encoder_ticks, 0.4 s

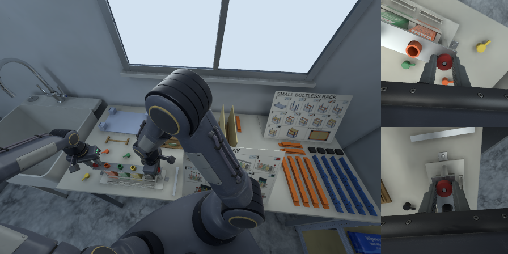R joints -52 48 -22 115 0 30 157, 346 1 129, 0 0 -100, -85 53 0, 25. L joints 29 46 33 95 -54 57 -161, 499 262 131, 0 0 -100, 20 98 0, 25. Torso joints 592. Base. Head -25 52. Camera 41 -30 799, 56 -26 -79, -42 -91 0
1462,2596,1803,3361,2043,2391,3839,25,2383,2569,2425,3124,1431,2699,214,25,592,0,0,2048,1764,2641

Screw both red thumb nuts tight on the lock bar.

1462,2597,1803,3360,2043,2392,3839,38,2384,2570,2424,3124,1431,2699,214,38,592,0,0,2048,1766,2640
